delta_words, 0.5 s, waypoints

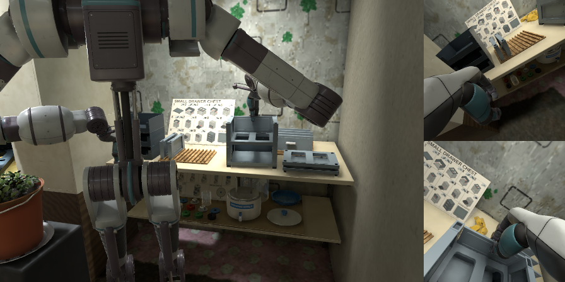R 206 291 1488, 0 99 10, 22 -10 97, 0, tips 20 48 153, 29 66 156, 6 68 154. L -417 434 1233, 1 100 1, -19 1 -98, 26, tips 21 -35 153, 30 -81 155, 6 -81 155. Base. Camera 1253, -1 27 96, 100 3 0

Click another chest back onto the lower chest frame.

R right 1 down 7 tipnear 1 open 1t500499500i500499500m500499500 L right 1 away 2 cw 1 close 1t500499500i499501499 B500500500
